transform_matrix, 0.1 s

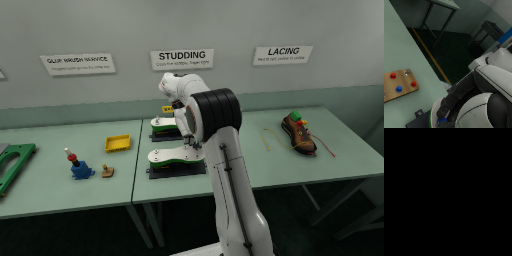R 585 -6 148, 1 -2 -100, -91 -42 0, 2, tips 21 55 176, 34 78 177, 9 78 177, -14 61 80, -31 59 73. Base. Camera 24 139 761, 73 -17 -67, -22 -97 0
matrix: 0.420 -0.907 0.010 0.585 -0.907 -0.420 -0.020 -0.006 0.023 -0.001 -1.000 0.148; gripper: 0.002; thumb: 0.021 0.055 0.176; index: 0.034 0.078 0.177; middle: 0.009 0.078 0.177; ring: -0.014 0.061 0.080; little: -0.031 0.059 0.073
base: 0.000 0.000 0.000

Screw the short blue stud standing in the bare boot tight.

matrix: -0.029 -1.000 -0.001 0.583 -1.000 0.029 -0.003 -0.007 0.003 0.000 -1.000 0.145; gripper: 0.000; thumb: 0.022 0.063 0.174; index: 0.032 0.075 0.176; middle: 0.009 0.076 0.176; ring: -0.014 0.060 0.081; little: -0.030 0.059 0.073
